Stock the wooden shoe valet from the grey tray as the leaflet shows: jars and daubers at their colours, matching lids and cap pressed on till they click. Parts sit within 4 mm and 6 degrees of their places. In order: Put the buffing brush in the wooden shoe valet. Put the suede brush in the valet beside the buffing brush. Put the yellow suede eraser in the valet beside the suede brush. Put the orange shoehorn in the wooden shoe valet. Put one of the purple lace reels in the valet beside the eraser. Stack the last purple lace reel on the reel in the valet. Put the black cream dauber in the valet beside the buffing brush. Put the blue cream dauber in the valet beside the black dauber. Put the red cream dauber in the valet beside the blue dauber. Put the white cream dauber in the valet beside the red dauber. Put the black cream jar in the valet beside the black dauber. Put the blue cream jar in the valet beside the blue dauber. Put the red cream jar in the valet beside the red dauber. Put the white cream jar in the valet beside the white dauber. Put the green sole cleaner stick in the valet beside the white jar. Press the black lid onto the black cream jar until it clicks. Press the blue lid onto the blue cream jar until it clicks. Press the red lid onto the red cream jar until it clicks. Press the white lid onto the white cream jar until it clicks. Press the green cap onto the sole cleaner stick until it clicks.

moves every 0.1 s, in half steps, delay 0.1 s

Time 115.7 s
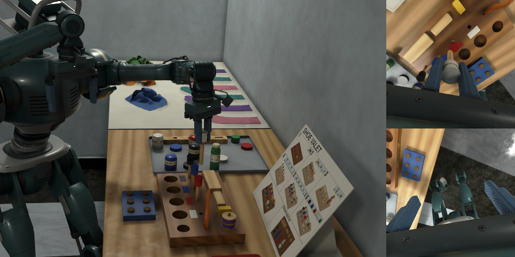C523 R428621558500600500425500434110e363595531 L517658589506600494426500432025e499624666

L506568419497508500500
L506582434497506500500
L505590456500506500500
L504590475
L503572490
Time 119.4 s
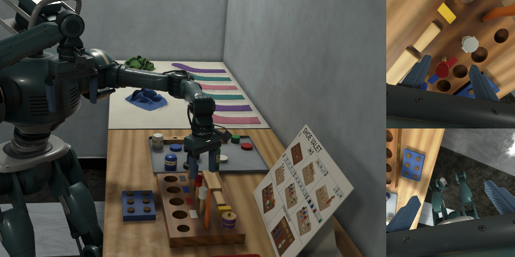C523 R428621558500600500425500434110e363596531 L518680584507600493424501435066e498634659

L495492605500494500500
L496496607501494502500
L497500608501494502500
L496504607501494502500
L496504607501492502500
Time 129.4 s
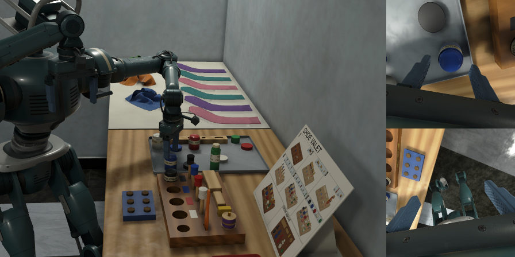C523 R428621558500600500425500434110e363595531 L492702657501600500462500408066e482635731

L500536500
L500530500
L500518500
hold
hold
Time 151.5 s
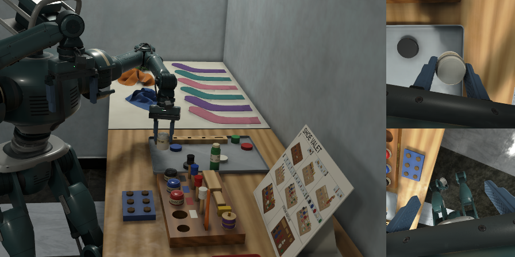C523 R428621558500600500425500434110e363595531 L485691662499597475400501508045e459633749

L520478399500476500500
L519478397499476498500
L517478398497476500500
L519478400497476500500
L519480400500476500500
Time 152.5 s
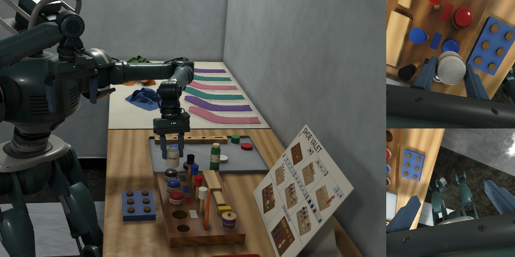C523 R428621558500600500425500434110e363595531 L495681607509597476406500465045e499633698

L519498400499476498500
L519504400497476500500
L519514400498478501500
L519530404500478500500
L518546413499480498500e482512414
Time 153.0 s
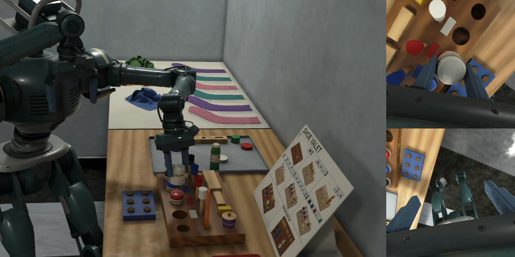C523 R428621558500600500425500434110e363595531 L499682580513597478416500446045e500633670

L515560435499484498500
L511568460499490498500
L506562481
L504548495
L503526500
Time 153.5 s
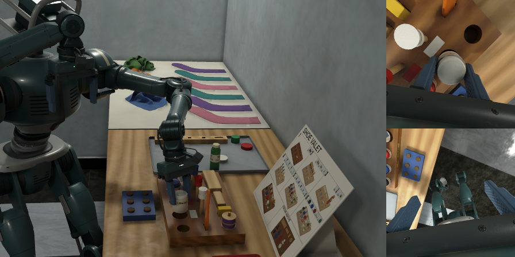C523 R428621558500600500425500434110e363595531 L502697567516597480422500437045e496639654

L500508503500500500500
hold
hold
L500504500
L500508500
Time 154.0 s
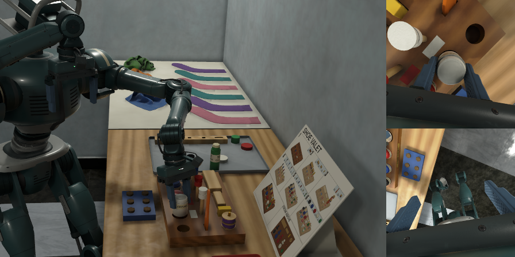C523 R428621558500600500425500434110e363595531 L502699567516596479422500437045e496640654

L500512500
L500512500
L500516500
L500520500
L500524500
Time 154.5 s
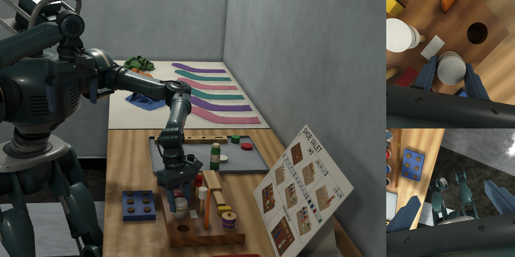C523 R428621558500600500425500434110e363595531 L502703567516596480422500438045e496642654

L500522500
L500514500
hold
hold
L500500500500500500513
hold
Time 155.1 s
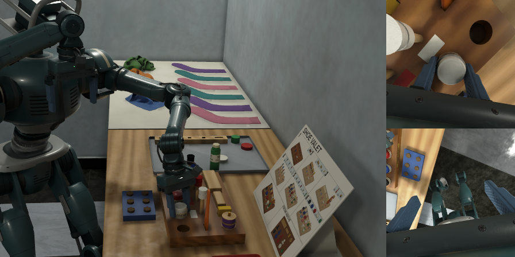C523 R428621558500600500425500434110e363595531 L502707567516596480422500438045e496644653

hold
hold
L501480502
L501444502
L504414505
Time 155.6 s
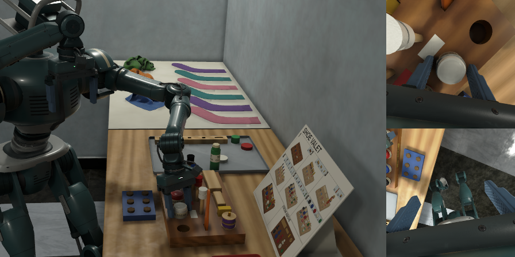C523 R428621558500600500425500434110e363595531 L502705567516597480422500438058e496643653

L505402516501498502500
L513406535501496502500
L520418555500496500500
L527436574500494500500
L530456589500494500500
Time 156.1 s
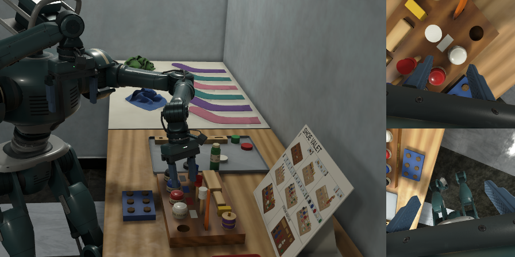C523 R428621558500600500425500434110e363595531 L505682574517596480423500436058e499633661

L533474597500494500500
L535490599501492502500e505494595
L536498600501492502500e498494593
L536504600502492499500
L534508601502492499500
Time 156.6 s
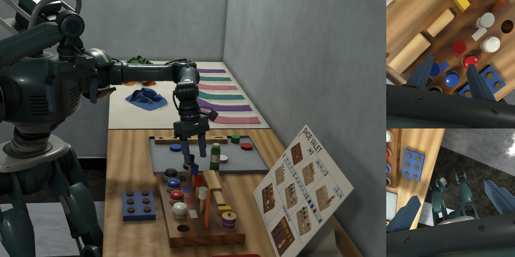C523 R428621558500600500424500434110e363595531 L513675600518596480428500431058e501630686

L536508600500492500500
L534510601501492502500
L534510601501492502500
L536510600500492500500
L536510600500494500500
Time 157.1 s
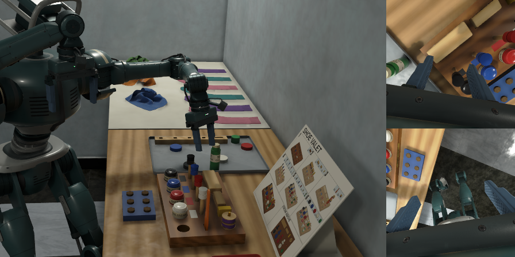C523 R428621558500600500425500434110e363596532 L523678627519596482433500426058e495632710

L536512600502494499500
L536514600502492499500
L532522591500492500500
L526530573500494500500
L517530547
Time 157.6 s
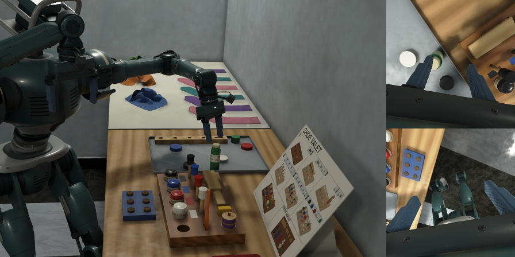C523 R428621558500600500425500434110e363596532 L532681653521596483438500422058e484634728

L507516520
hold
hold
hold
L499518498
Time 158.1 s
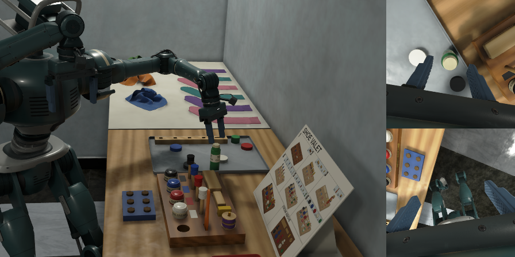C523 R428621558500600500425500434110e363596532 L534685659521596484439500421058e481635731

L500538497501498502500
L500552497
L500554500
L498548501
L501538502
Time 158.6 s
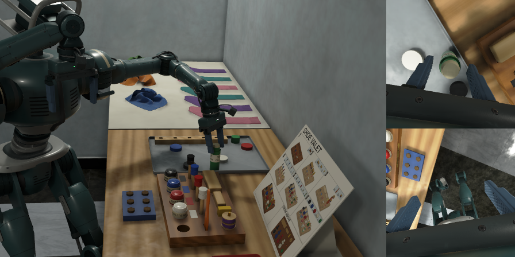C523 R428621558500600500425500434110e363596532 L534696659521597485439500420058e482635731

L500524500
L500508500
hold
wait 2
L500500500500500500460
L500500500500500500460
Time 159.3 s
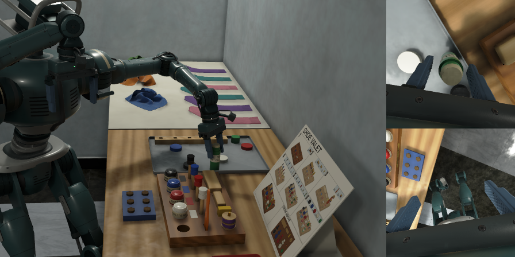C523 R428621558500600500425500434110e363596532 L534700659521597484439500420058e482636730

L500500500500500500460
L500500500500500500460
L500500500500500500461
hold
hold
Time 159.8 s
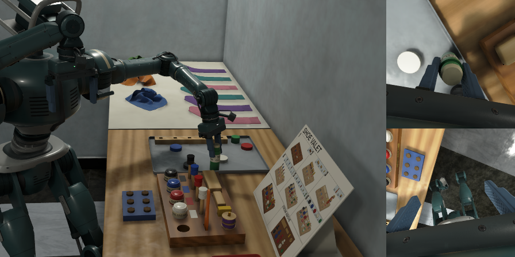C523 R428621558500600500425500434110e363596532 L534700659521597484439500420035e482636730

hold
L499472496
L499442491
L494418475e507488492
L489412458e516488478
L485416439e529488462
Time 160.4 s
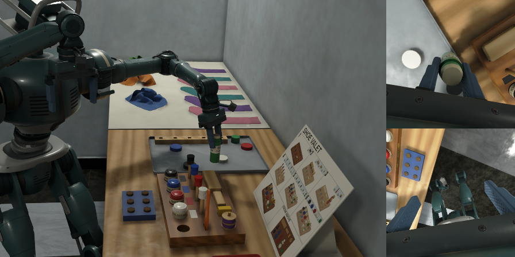C523 R428621558500600500425500434110e363595531 L533687655521596484439500420035e483635730

Re497500500 L480428425e537488449
L476440413e540486436
L475450407e540484429
L474458403
L475464402
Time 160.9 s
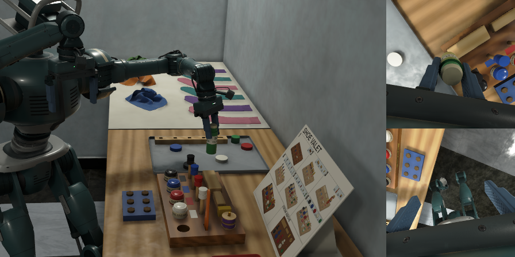C523 R428621558500600500425500434110e363595531 L527671634521597485439500420035e492631715

L474470400
L473474398
L472478397499498498500
L472482397
L472484397e504480403
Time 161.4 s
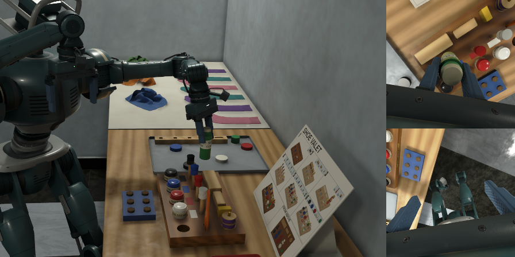C523 R428621558500600500425500434110e363595531 L520664607521597485440500420035e500627691

L473488396e497482401
L473492396e490484401
L472500397
L472506397
L472516397
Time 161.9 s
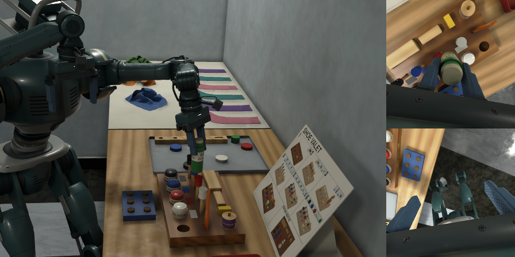C523 R428621558500600500425500434110e363595531 L513662579521597485440500420035e499623664

L474528400500498500500
L476542406
L478560419
L485576435
L490586455
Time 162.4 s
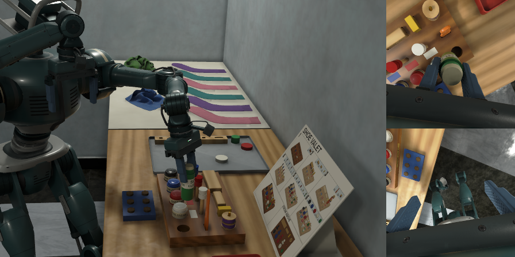C523 R428621558500600500425500434110e363595531 L506673554521597486441500419035e489626639

L494586475
L497570490
L500548497
L501526502
hold
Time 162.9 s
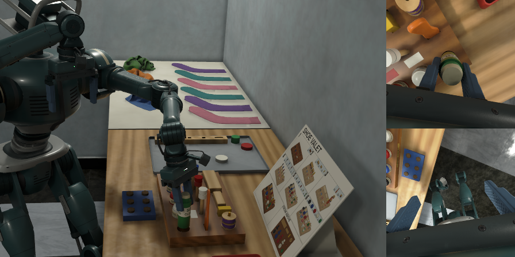C523 R428621558500600500425500434110e363595531 L505690549521597485441500419035e485636632

hold
hold
L500502500
L500506500
L500512500
L500514500
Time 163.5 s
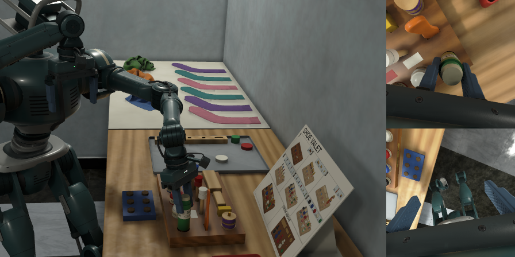C523 R428621558500600500425500434110e363595531 L505692549521597485441500419035e485636633

L500516500
L499520498
L499522498
L500522500
hold
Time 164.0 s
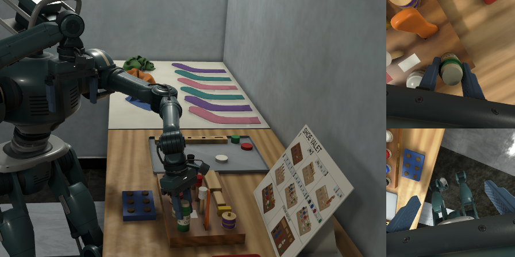C523 R428621558500600500425500434110e363595531 L505697549521597485441500419035e485639632

L500504500
hold
L500500500
L500500500500500500534
hold
hold
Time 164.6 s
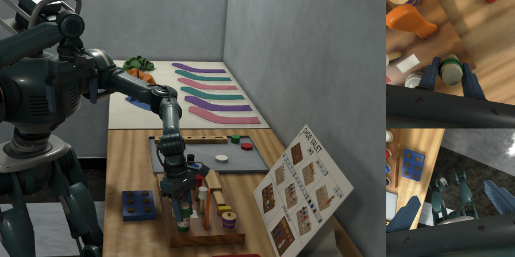C523 R428621558500600500425500434110e363595531 L505698549521597485441500419041e485640632

hold
hold
hold
L500494500
L501464502
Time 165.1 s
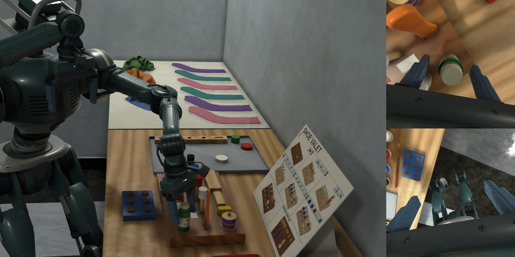C523 R428621558500600500425500434110e363595531 L505698549521597485441500419069e485640632

L500430507
L501416529
L503422555501500502500
L504440581502500503500
L505460595504502505500
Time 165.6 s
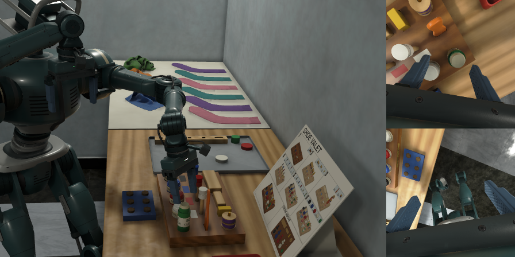C523 R428621558500600500425500434110e363595531 L505682555521597485441500419069e489632639

L505478605504502505500
L506488607504500505500
L504496608504500505500
L504500608505500506500
L504504608
